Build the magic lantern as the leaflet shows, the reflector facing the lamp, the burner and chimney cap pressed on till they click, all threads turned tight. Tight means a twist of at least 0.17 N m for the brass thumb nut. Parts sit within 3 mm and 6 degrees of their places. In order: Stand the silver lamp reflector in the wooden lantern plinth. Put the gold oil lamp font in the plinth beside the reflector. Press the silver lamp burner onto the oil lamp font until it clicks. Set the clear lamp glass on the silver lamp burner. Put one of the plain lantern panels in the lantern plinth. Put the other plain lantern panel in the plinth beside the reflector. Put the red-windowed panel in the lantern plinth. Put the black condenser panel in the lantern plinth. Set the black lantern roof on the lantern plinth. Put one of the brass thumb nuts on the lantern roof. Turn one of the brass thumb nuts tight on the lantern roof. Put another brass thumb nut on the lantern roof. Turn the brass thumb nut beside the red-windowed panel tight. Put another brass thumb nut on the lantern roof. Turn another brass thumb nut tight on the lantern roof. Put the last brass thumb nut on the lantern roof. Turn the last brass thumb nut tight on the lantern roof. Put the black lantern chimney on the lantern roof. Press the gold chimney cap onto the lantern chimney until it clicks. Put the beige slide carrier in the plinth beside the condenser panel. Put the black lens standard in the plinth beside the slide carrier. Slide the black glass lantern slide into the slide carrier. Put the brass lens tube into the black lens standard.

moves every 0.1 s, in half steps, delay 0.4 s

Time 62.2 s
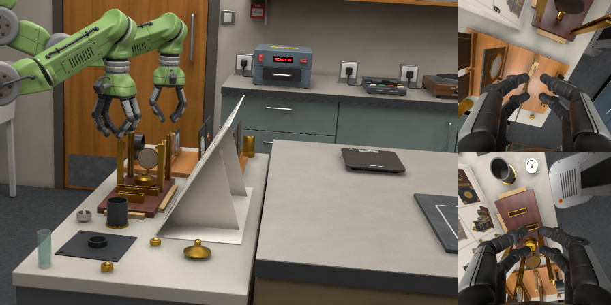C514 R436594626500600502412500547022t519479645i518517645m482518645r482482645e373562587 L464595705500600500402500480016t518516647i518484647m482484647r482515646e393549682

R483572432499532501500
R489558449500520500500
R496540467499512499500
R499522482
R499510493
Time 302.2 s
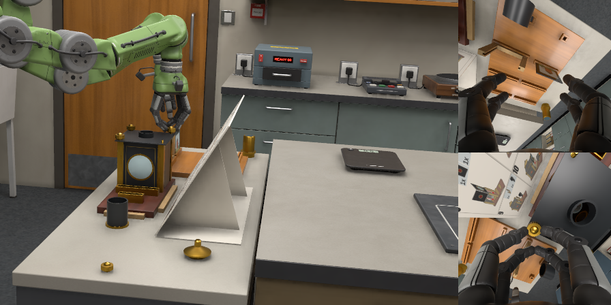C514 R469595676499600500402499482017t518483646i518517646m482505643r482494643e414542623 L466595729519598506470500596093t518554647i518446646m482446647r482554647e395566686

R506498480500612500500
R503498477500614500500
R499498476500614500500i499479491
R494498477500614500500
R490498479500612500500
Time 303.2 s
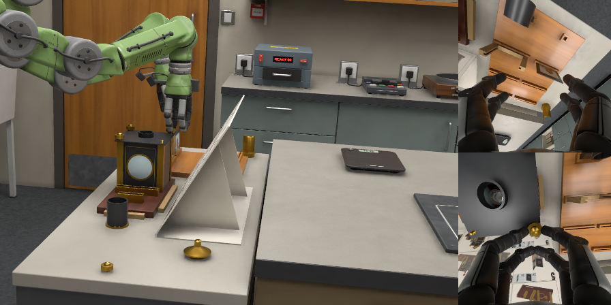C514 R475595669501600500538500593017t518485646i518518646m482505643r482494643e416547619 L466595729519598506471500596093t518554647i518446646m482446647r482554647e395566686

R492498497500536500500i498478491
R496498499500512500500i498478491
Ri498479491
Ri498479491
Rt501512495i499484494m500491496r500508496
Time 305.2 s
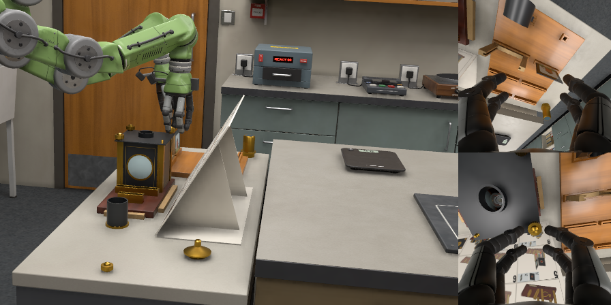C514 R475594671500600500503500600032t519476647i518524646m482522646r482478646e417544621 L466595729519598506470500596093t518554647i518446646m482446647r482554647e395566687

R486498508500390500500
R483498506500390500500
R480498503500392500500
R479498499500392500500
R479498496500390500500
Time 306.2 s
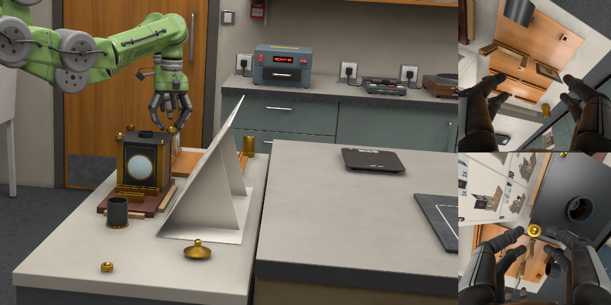C514 R468594675500600500412500452031t519476647i518523646m482523647r482477646e412542622 L466595729519598506470500596093t518554647i518446646m482446647r482554647e395565687

R494498480499390501500
R497498480499390501500
R501500482500392500500
R506500483500390500500
R507502484500394500500
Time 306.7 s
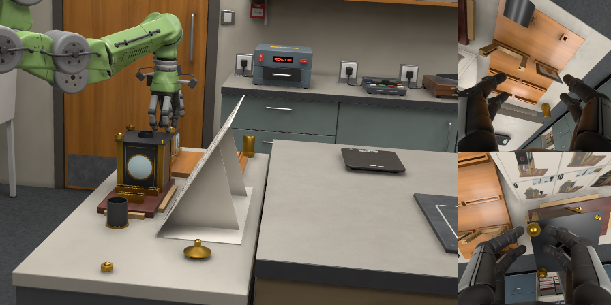C514 R465594671500600500497500400031t519476647i518523646m482523647r482477646e410542618 L466595729519598506470500596093t518554647i518446646m482446647r482554647e395565687

R507502487500410500500
R506504489500430500500
R503500494500456500500
R500500497500478500500t500503500i500498500m500497500r500502500
R499498499500490500500t500509500i500492500m500492500r500508500
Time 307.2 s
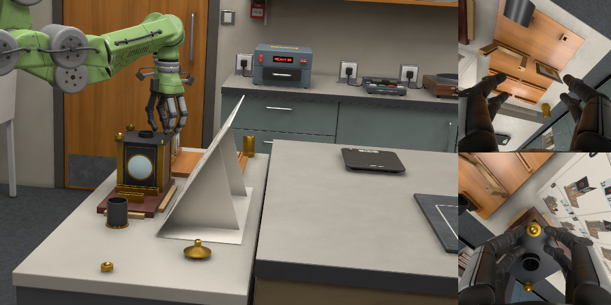C514 R467595667500600500582500442031t519476647i518523646m482523647r482477646e410538616 L466595729519598506470500596093t518554647i518446646m482446647r482554647e395566687

Rt500507500i500494500m500495500r500505500
Rt500505498i500493498m500493498r500507498
Rt500508496i500488495m500488495r500512495
Rt500514494i500481492m500481492r500519492
hold
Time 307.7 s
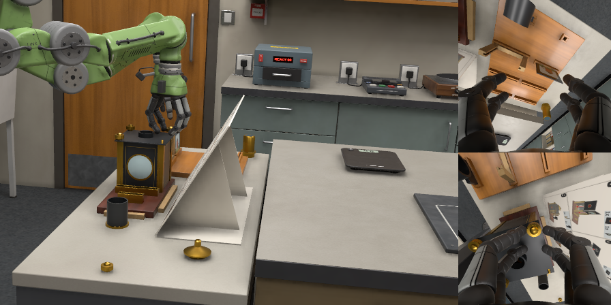C514 R468595667500600500593500463021t519482647i518519646m482518647r482482647e410537616 L466595729519598506470500596093t518554647i518446646m482446647r482554647e395566687

Rt500515494i500480492m500490496r500510496
hold
R496496499501512499500
R493496499501532499500
R490496501500560500500
R486496506500590500500
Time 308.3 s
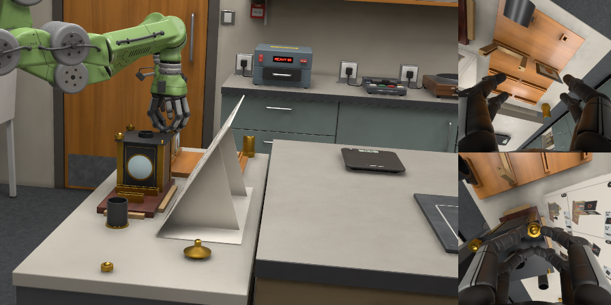C514 R468595667500600500593500462018t519483646i518516645m482506642r482494642e410537616 L466595729519598506470500596093t518554647i518446646m482446647r482554647e395566687

R487496510500606500500
R490498513500612500500
R493496513501612499500
R497496514501612499500
R501498513500612500500
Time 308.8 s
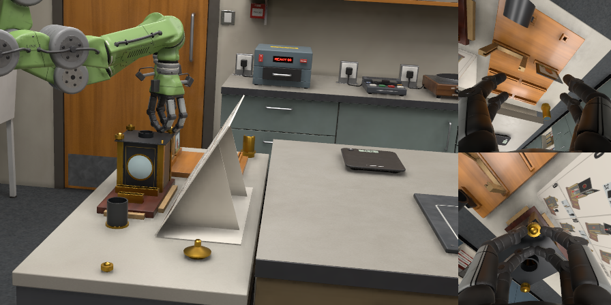C514 R466595668500600500560500420018t519483646i518516646m482506642r482494642e409541616 L466595729519598506470500596093t518554647i518446646m482446647r482554647e395566687

R506496511500612500500
R510496510500614500500
R511498509499614499500
R513498504499614499500
R514496500501612499500
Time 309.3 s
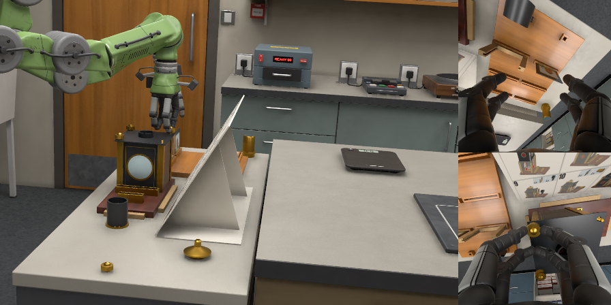C514 R466595673500600500459500409018t518482646i518516646m482506642r482494642e411543620 L466595729519598506470500596093t518554647i518446646m482446647r482554647e395566687

R516498496501612499500
R516498493500612500500
R514498489500612500500
R513498484500612500500
R510498482500612500500
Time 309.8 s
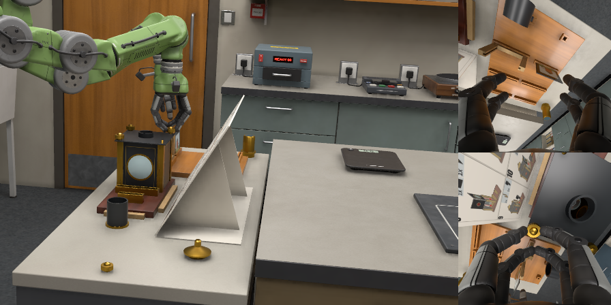C514 R469595676500600500400500493018t518482646i518516646m482506642r482494642e414543622 L466595729519598506470500596093t518554647i518446646m482446647r482554647e395566686

R507498479500612500500
R503498477500612500500
R500498477499612501500
R494498477499612501500
R492498477500612500500
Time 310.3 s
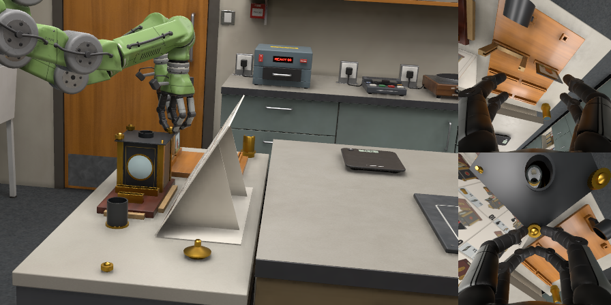C514 R474595674500600500446500584018t518483646i518517646m482506642r482494642e416543621 L466595729519598506470500596093t518554647i518446646m482446647r482554647e395566686

R489498480500612500500
R484498482500612500500
R484498484500598500500t500513495i499478491
R486498489499578501500
R490498493499552501500
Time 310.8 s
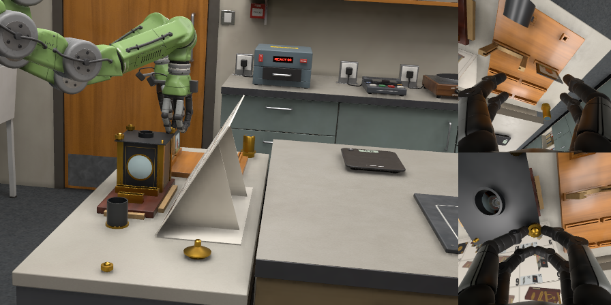C514 R474595669500600500548500587018t519484646i518518646m482506642r482494642e416548619 L466595729519598506470500596093t518554647i518446646m482446647r482554647e395566686

R494498494500522500500
hold
R496498496501500501500
hold
hold
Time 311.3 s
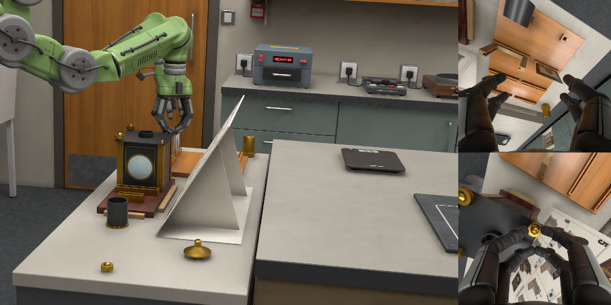C514 R471595667500600500594500533018t519484646i518517646m482506642r482494642e414551618 L466595729519598506470500596093t518554647i518446646m482446647r482554647e395566686

Rt500507497i500489496m500495498r500505498
Rt500501500i500499500m500499500r500501500
R499498496500496500500t500499500i500501500m500501500r500499500
R499498496500490500500t500498500i500501500m500502500r500498500
R501496499500472500500t500498500i500501500m500502500r500498500
R504496501500450500500t500497500i500502500m500503500r500497500
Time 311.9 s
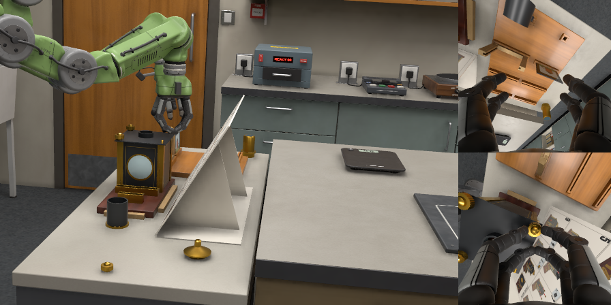C514 R471595667500600500595500532019t519484646i518518646m482506643r482494642e414552617 L466595729519598506470500596093t518554647i518446646m482446647r482554647e395566686

R506494506500424500500t500496500i500505500m500510502r500490502
R508492509500402500500t500496500m500512503r500488503
R507492513501392499500i500502500m500511503r500490503
R503496514501390499500i500499500r500493502
R500498514500390500500m500504501
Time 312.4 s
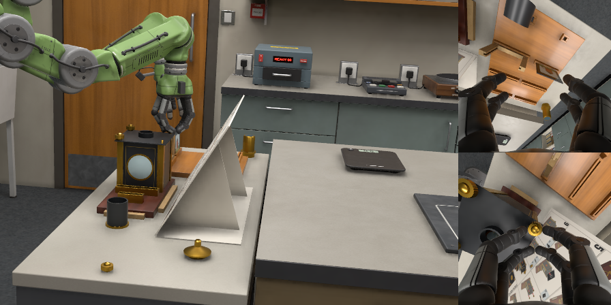C514 R472595667500600500581500558026t519480647i518521647m482510643r482490643e415549618 L466595729519598506470500596093t518554647i518446646m482446647r482554647e395566687

R497496514500390500500
R493498513501390499500
R490498513501392499500
R486498511500392500500
R484498510500392500500r500499500
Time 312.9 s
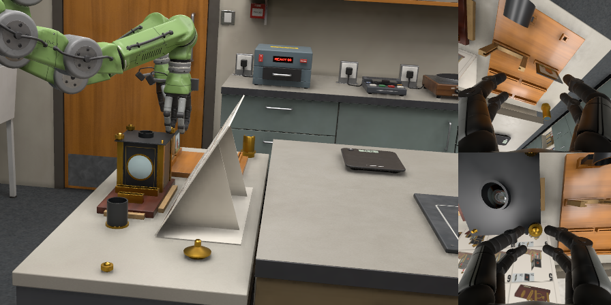C514 R474594671499600500492500600031t519477647i518523647m482522646r482478646e417543621 L466595729519598506470500596093t518554647i518446646m482446647r482554647e395566687

R483498506500390500500
R482498501500390500500
R479498499501392499500
R479498496501392499500
R482498493500390500500
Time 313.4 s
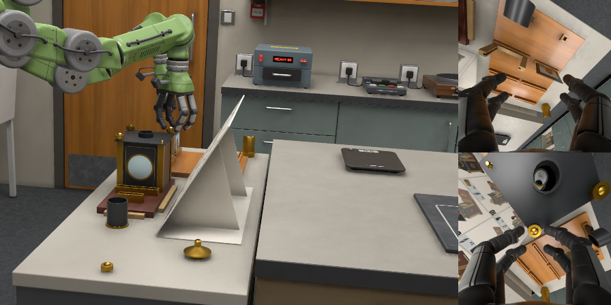C514 R472594675500600500410500543031t519477647i518523647m482523646r482477646e415541623 L466595729519598506470500596093t518554647i518446646m482446647r482554647e395566687

R483498489499390501500
R484498484500390500500
R487500484500390500500
R492500483500392500500
R494498480500392500500
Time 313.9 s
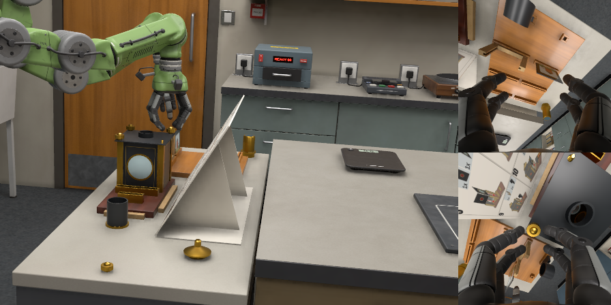C514 R467594675500600500417500444031t519477647i518523647m482523646r482476646e412542621 L465595729519598506470500596093t518554647i518446646m482446647r482554647e395565687

R497498480500392500500
R501498482500390500500
R504500482500390500500
R507502484500394500500
R507504487500408500500
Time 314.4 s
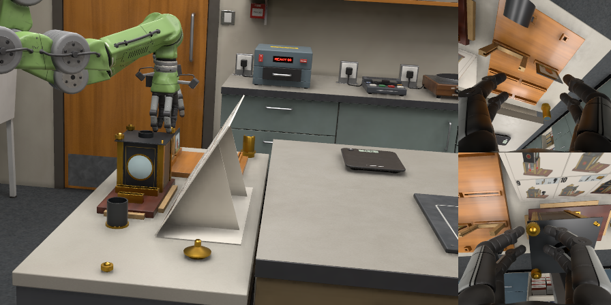C514 R465594670500600500517500402031t519477647i518523647m482523646r482476646e409542617 L466595729519598506470500596093t518554647i518446646m482446647r482554647e395565687

R507502490500430500500
R503502494500456500500
R500498497500478500500t500503500i500497500m500497500r500502500
R497498497500492500500t500508500i500491500m500492500r500508500
Rt500506500i500495500m500495500r500506500
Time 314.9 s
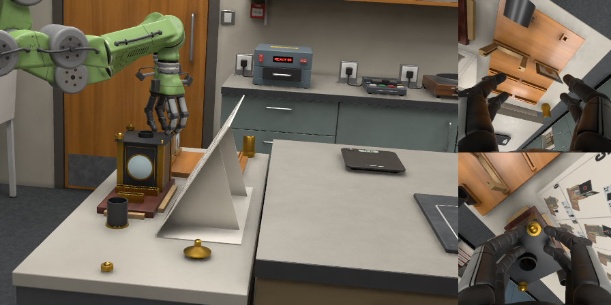C514 R467595667500600500585500448031t519477647i518523647m482523646r482476646e410538615 L466595729519598506470500596093t518554647i518446646m482446647r482554647e395566687

R499498499t500504499i500492498m500493498r500507498
Rt500509496i500485494m500487495r500513495
Rt500514493i500478490m500481491r500519491
Rt500514494i500480491m500485493r500514494
R497496500501502499500t500515494i500479491m500490496r500509496
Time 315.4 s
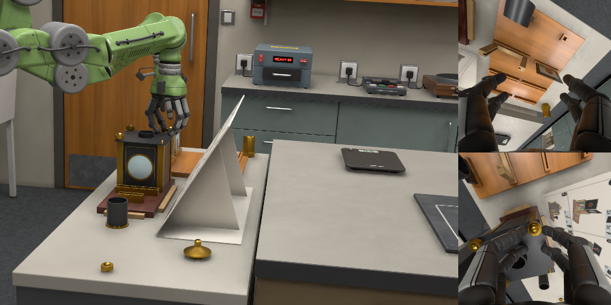C514 R468596666500600500592500462021t519482647i518519647m482517646r482482646e410538615 L466595729519598506470500596093t518554647i518446646m482446647r482554647e395566687

R496496501501520499500m500491497
R492496503500544500500r500509497
R490496507500576500500
R489496511500600500500
R490496513500610497500
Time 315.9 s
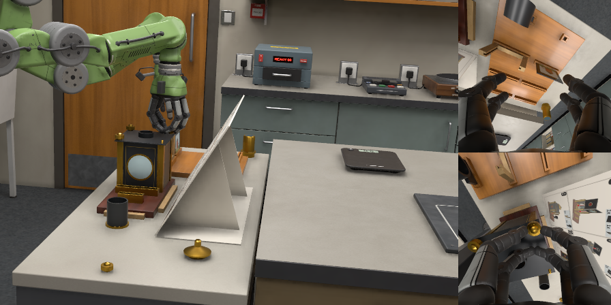C514 R468596666500600500591500459017t519483646i518516646m482505642r482494642e410538615 L466595729519598506470500596093t518554647i518446646m482446647r482554647e395566687

R494496514500612497500
R499496516500614500500
R503496514500614500500
R507496513501614499500
R508496511500614497500
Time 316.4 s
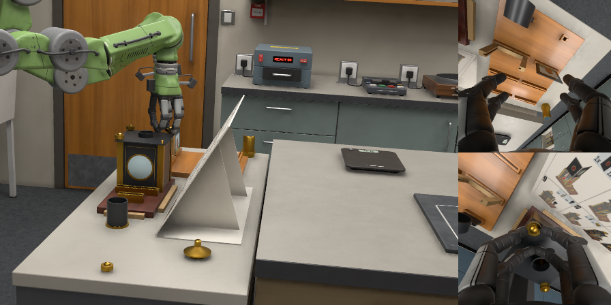C514 R465596669500600500532500405017t518483646i518516646m482505642r482494642e409542617 L465595729519598506470500596093t518554647i518446646m482446647r482554647e395566687

R513498507499614499500
R516498504500614500500
R517496500501614499500
R517498494500614497500
R516498490499614499500
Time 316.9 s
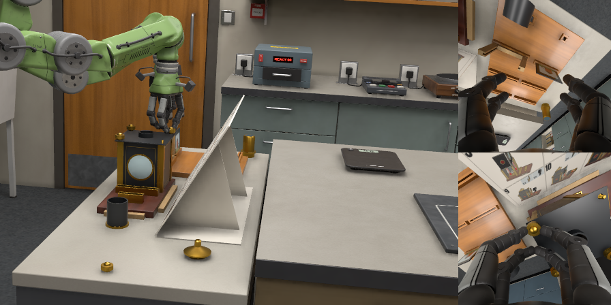C514 R466596675499600500425499434017t518482646i518516646m482505642r482494642e412543621 L465595729519598506470500596093t518554647i518446646m482446647r482554647e395566687

R516498487500614500500
R514498483500616500500
R510498479500616500500
R506498477499614501500
R501498476499614501500
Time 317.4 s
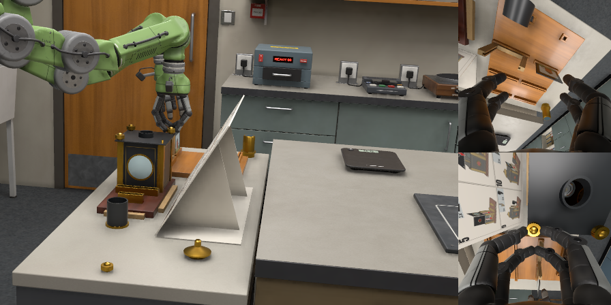C514 R471596676500600500403500524018t518482646i518516646m482505642r482494642e415542623 L466595729519598506470500596093t518554647i518446646m482446647r482554647e395566686

R500498475500614500500
R496498476500614500500
R492498477499612501500i499478491
R487498479499612501500i499477491
R484498482500614500500i499477491
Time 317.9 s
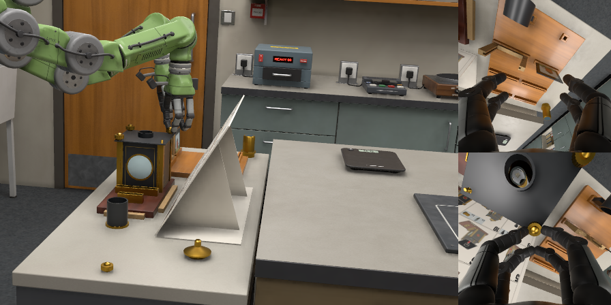C514 R475596672500600500475500597017t518484646i518517647m482505642r482494642e417545621 L466595729519598506470500596093t518554647i518446646m482446647r482554647e395566686

R482498484500610500500i499477490
R483498489501590501500i499478490
R487498493501568501500i498478490
R492498497499538501500i498478490
Ri498478491
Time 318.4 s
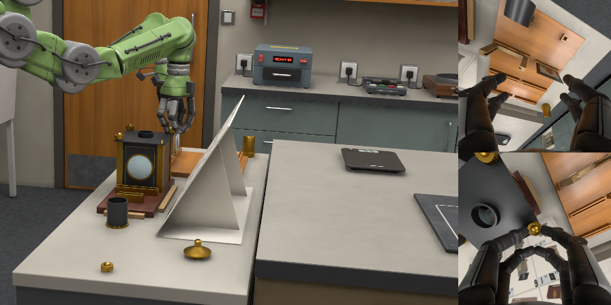C514 R473596667501600500579500561017t518484646i518517647m482505642r482494642e415550618 L466595729519598506471500596093t518554647i518446646m482446647r482554647e395566686

R496498499500502500500i498479491
Ri498479491
Ri498479491
Rt500511496i499484494m500493497r500507497
Rt500504499i500494498m500498499r500502499
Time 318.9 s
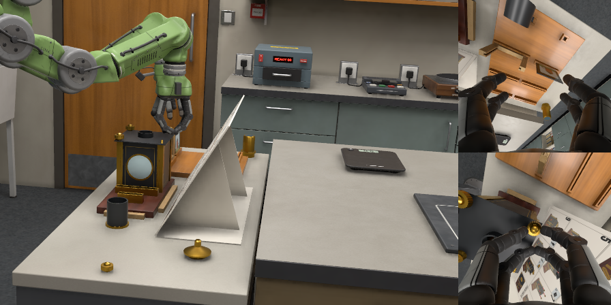C514 R471596666500600499595500532017t518484646i518516646m482505642r482494642e414551618 L466595729519598506470500596093t518554647i518446646m482446647r482554647e395566687

R497498500500498500500t500499500i500501500m500501500r500499500
R497498500500496500500t500499500i500501500m500501500r500499500
R499498499500490500500t500499500i500501500m500502500r500498500
R501496499500472500500t500498500i500502500m500502500r500498500
R504496501500452500500t500495500i500505500m500508501r500492501
R507494504500424500500m500512502r500489502
R508492509500402500500t500498500m500512503r500489503
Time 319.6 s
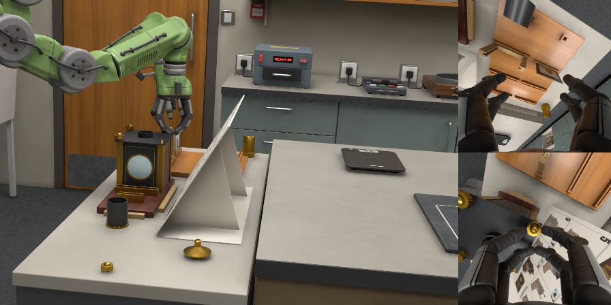C514 R471596667500600500594500534022t518481647i518519647m482507643r482492643e414551618 L466595729519598506470500596093t518554647i518446646m482446647r482554647e395566687

R507492510501392499500
R503496511501392501500m500505502r500495502
R500498514500392500500
R499496516501390499500
R493498516500390500500m500501500
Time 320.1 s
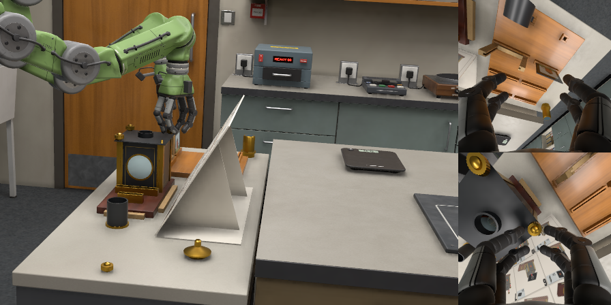C514 R474595669500600500543500590031t518477647i518524647m482520646r482480646e416547619 L466595729519598506470500596093t518554647i518446646m482446647r482554647e395566687

R490498513500390500500
R486498511500392500500
R484498507501392499500
R482498504501392499500
R480498503500390500500
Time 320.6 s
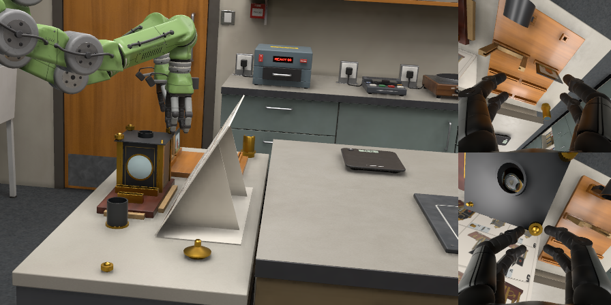C514 R474595673500600500452500588031t518477647i518524647m482523647r482477647e417542622 L466595729519598506470500596093t518554647i518446646m482446647r482554647e395566687

R480498500500390500500
R482498496500392500500
R480498491500390500500
R483498489500390500500
R486498486500392500500
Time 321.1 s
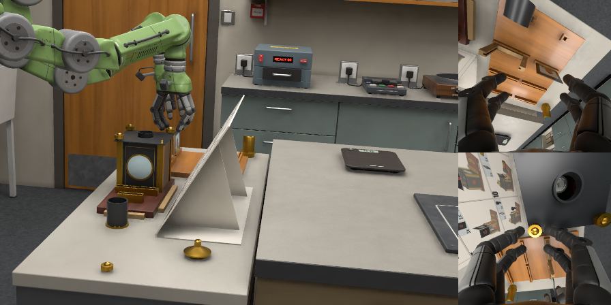C514 R470595675500600500400500503031t518477647i518524647m482523647r482477647e414542622 L466595729519598506470500596093t518554647i518446646m482446647r482554647e395565687

R487498484500392500500
R490500482500390500500
R494500480500390500500
R497498480500390500500
R500498480500390500500
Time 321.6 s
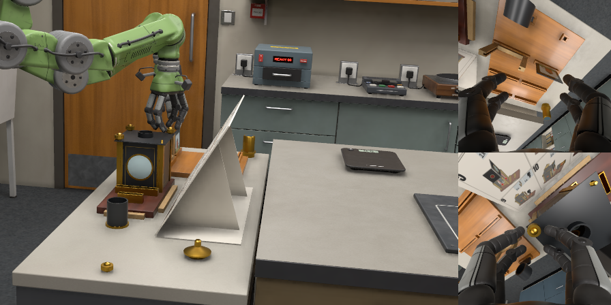C514 R466594673500600500447500415031t518477647i518524647m482523647r482477647e410543619 L466595729519598506470500596093t518554647i518446646m482446647r482554647e395565687

R504500482500392500500
R507502484500394500500
R507504490500410500500
R506504492499430499500
R503500494500456500500
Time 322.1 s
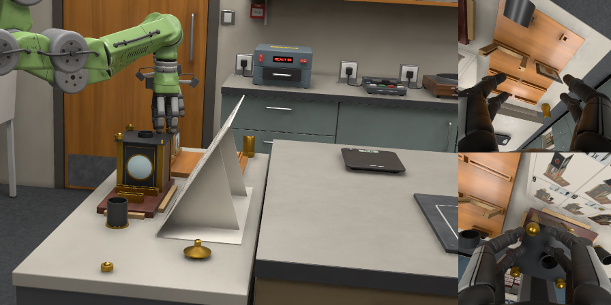C514 R466595669500600500547500412031t518477647i518524647m482523647r482477647e409540616 L466595729519598506470500596093t518554647i518446646m482446647r482554647e395566687

R501498496500478500500t500503500i500496500m500497500r500503500
Rt500509500i500491500m500491500r500509500
R497498497501498499500t500502499i500497499m500498499r500502499
Rt500504499i500494498m500494498r500506498
R499498499500500500500t500507497i500491496m500491496r500509496
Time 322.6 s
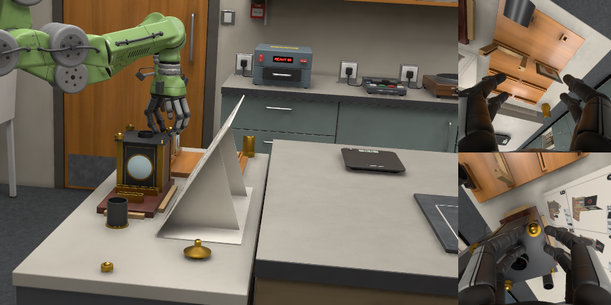C514 R468596667500600500592500460031t518477647i518524647m482523647r482477647e410538615 L466595729519598506470500596093t518554647i518446646m482446647r482554647e395566687

R499498499t500508497i500489496m500489496r500511496
Rt500510497i500488496m500491497r500509497
R497498497500504500500
R494498500500522500500
R490498501500546500500
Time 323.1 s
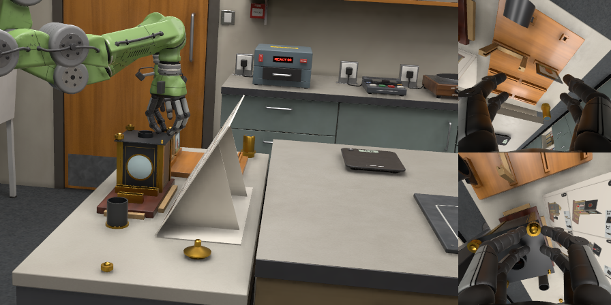C514 R468596667500600500593500462019t518481646i518517646m482512644r482488644e410538615 L465595729519598506470500596093t518554647i518446646m482446647r482554647e395566687

R486498506500578500500
R487500510500604500500
R489498514500614500500
R491498514499616499500
R497500514499616499500
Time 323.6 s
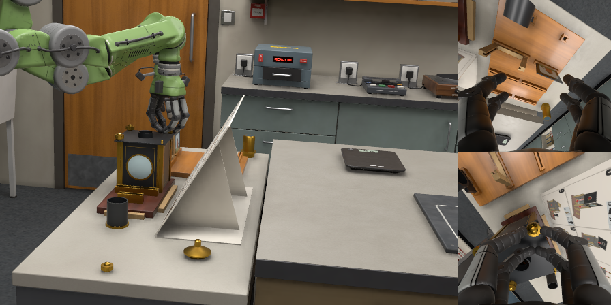C514 R466596668499600500574500432019t518482646i518516646m482507642r482493642e409540616 L466595729519598506470500596093t518554647i518446646m482446647r482554647e395566687

R500500514501616499500
R504498513501616499500
R508498511500616500500e513490516 Le501498501
R511500509500616500500
R514500506500616500500
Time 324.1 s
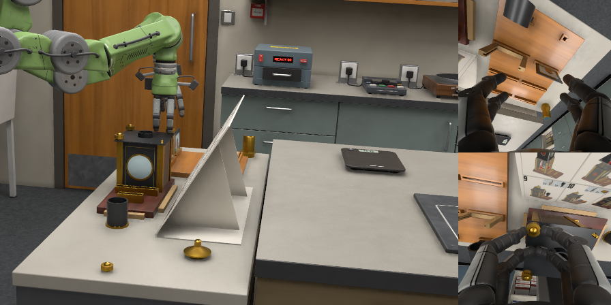C514 R465596672500600500484500401018t518482647i518516646m482507642r482493642e410544619 L465595729519598506470500596093t518554647i518446646m482446647r482554647e395566687

R517498500500616500500
R517498497500616500500
R516498493501618499500
R517500489499616499500
R514500486500616500500
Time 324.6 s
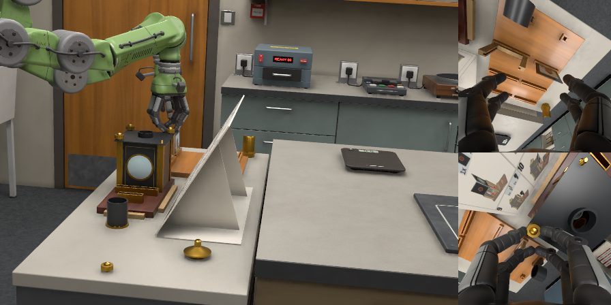C514 R468596676499600500405499469018t518482647i518516646m482507642r482493642e413542622 L466595729519598506470500596093t518554647i518446646m482446647r482554647e395565686

R510498482500616500500
R507500479500616500500
R504500479500612500500
R500498480500594500500
R497500483500570500500
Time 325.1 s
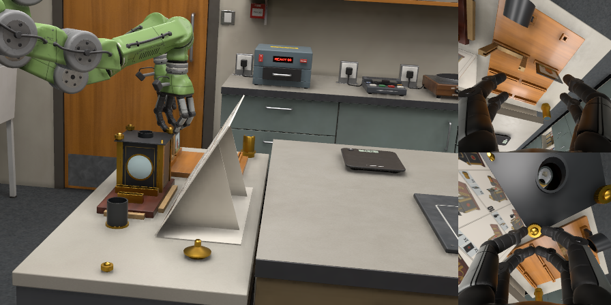C514 R473596674500600500431500572018t518483646i518517646m482507642r482493642e416542622 L466595729519598506470500596093t518554647i518446646m482446647r482554647e395565686

R497500489500538500500
hold
hold
R499498496500500500500t501510496i499481493m500494498r500506498
Rt501520490i499468484m500482490r500518490
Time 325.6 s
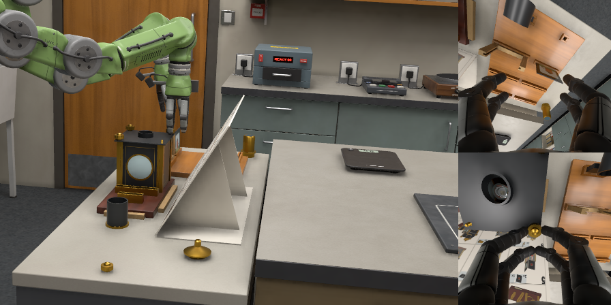C514 R474596671500600500510500599019t518483646i518518646m482507642r482493642e416545620 L465595729519598506470500596093t518554647i518446646m482446647r482554647e395565686

Rt501529484i499457473m500471481r500529481
Ri499457472m500472480r500528480
R497498497t501530483i499456472m500471480r500529480
hold
Ri499456472
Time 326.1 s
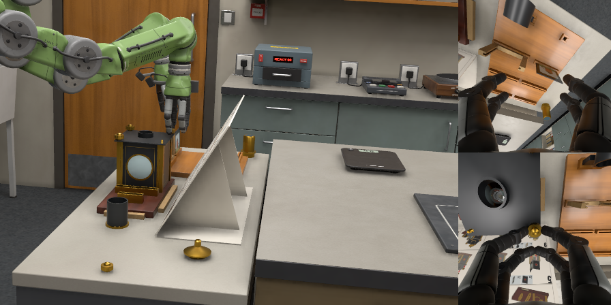C514 R474596671500600500511500599017t518484646i518517646m482505642r482495642e417545620 L466595729519598506470500596093t518554647i518446646m482446647r482554647e395565686

R497498497499502499500
R497498494499512499500
R496498493500524500500
R497498492500530500500
R497498492500530500500
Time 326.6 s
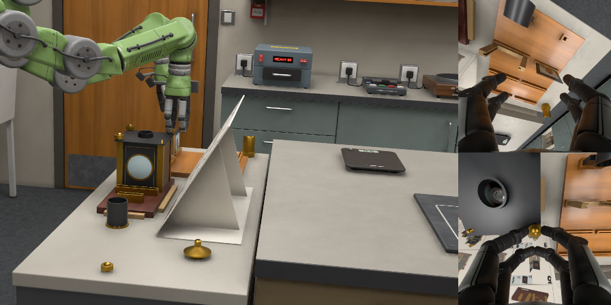C514 R474596671500600500511500599017t519485646i518517646m482505641r482495641e416545620 L466595729519598506470500596093t518554647i518446646m482446647r482554647e395565686

R494498491500530500500
R496498493500528500500
R497498494500518500500
R497498494500508500500
hold
